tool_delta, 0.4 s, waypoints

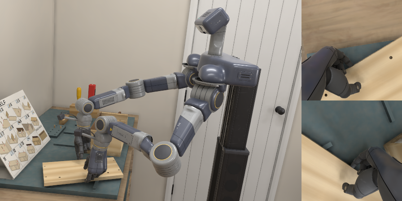R -258 614 1212, 23 78 -59, -29 63 72, 24, tips 15 21 125, 14 77 125, 6 44 74, -10 40 66, -21 39 59. L -204 614 1082, -41 76 50, -23 -62 75, 24, tips 15 -21 124, 15 -77 125, 6 -44 74, -10 -40 66, -21 -39 59. Base. Camera 678, 3 25 97, 99 -10 0

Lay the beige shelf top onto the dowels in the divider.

R500494506501500500486t500500500i502490500m500500500r500500500l501500500 L499507507499500500486t500500500i501512499m500500500r500500500l500500500 B500500500
